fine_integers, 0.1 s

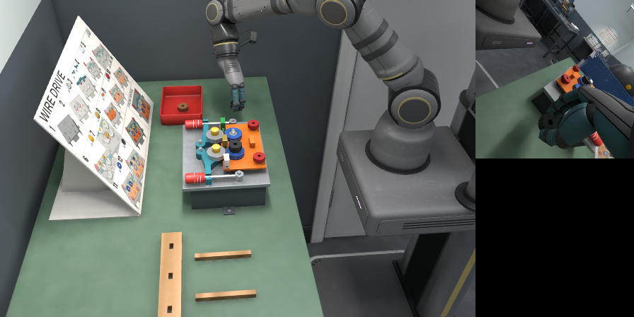R 431 -151 908, 1 0 -100, -12 99 0, 22, tips 13 21 104, 20 56 105, 5 55 105. Base. Camera 507 832 1583, -6 -75 -66, -100 8 0
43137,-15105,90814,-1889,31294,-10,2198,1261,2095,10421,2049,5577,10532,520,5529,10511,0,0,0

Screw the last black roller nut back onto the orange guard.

44157,-6799,94533,-10949,29482,62,678,1414,3839,9972,1937,4766,10338,510,4798,10224,-6,5,2
